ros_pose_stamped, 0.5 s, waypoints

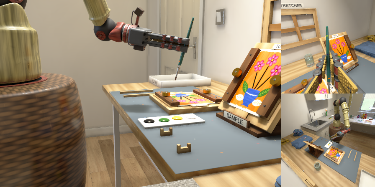R 573 13 242, 66 -72 -19, -74 -67 -6, 8. Base. Camera -35 -666 270, 53 82 -21, 84 -54 -1
pose: {position: {x: 0.5734, y: 0.0132, z: 0.2418}, orientation: {x: 0.697, y: -0.334, z: 0.589, w: 0.237}}
gripper: {position: 0.0084}
base: {forward: 0.0000, left: 0.0000, turn_left: 0.000}

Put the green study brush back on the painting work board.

pose: {position: {x: 0.4912, y: -0.0766, z: 0.1718}, orientation: {x: 0.730, y: -0.549, z: 0.398, w: 0.089}}
gripper: {position: 0.0003}
base: {forward: 0.0002, left: -0.0005, turn_left: 0.000}
